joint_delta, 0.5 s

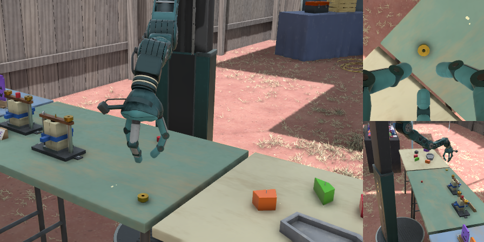R joints -16 49 46 -11 -57 -164, 675 156 134, 0 0 -100, -100 -5 0, 37, tips 0 -26 152, 24 14 152, -23 13 152. Torso joints 733. Base. Camera 1579 560 555, -90 -30 -32, -33 95 2

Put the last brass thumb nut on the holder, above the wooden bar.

R500499512501488497501t500500500i500500499m500500500 T450 B500500500
